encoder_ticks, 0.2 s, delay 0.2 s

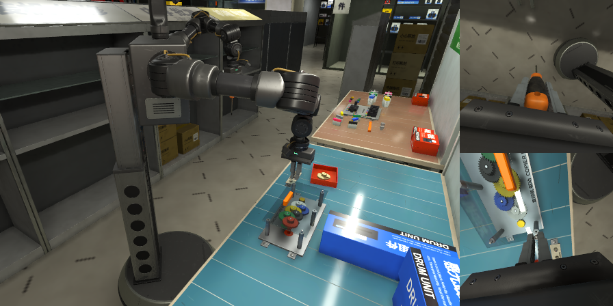R joints 90 35 -112 98 -69 -3 -75, 517 -269 108, 0 0 -100, -74 67 0, 8. L joints 129 57 -125 130 -77 14 114, 400 379 290, 0 0 -100, -69 -72 0, 33. Torso joints 806. Base. Camera 86 -1112 661, 18 87 -45, 98 -19 2
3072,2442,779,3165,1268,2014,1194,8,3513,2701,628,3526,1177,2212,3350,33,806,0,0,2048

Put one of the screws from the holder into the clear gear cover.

3069,2441,778,3163,1270,2011,1192,0,3513,2702,628,3525,1176,2213,3349,1,806,0,0,2048
